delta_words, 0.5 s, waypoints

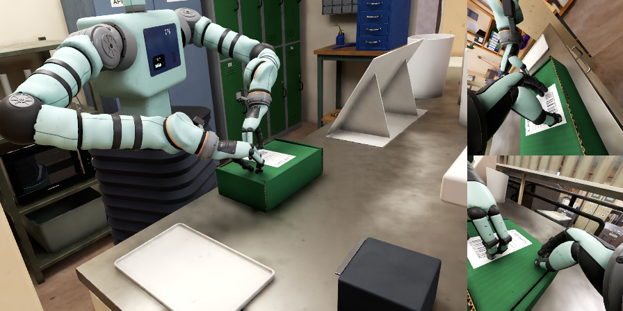R 13 367 775, 41 83 37, 88 -26 -39, 6, tips 14 30 105, 17 49 105, 4 48 105. L 25 370 886, 13 99 -4, 43 -2 90, 50, tips 13 -8 105, 17 -72 105, 4 -70 105. Base. Camera 456, -4 39 92, 100 9 0

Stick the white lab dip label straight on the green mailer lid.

R down 6 tipaway 0 open 2t497499500i500499500m500502501 L right 2 down 2 away 2 tipnear 4 cw 1 tipleft 9 close 4t500499500i503508500m500501500 B500500501
